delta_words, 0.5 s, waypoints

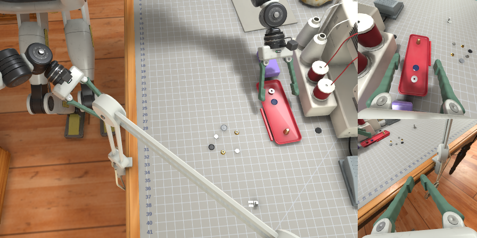R -236 911 476, 73 55 -41, -49 0 -87, 19. L 329 919 544, 15 63 -76, -98 0 -19, 100. Camera 979, 0 90 44, 100 0 0

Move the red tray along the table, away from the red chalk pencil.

R right 0 tipaway 0 L left 1 down 35 near 1 tipaway 0
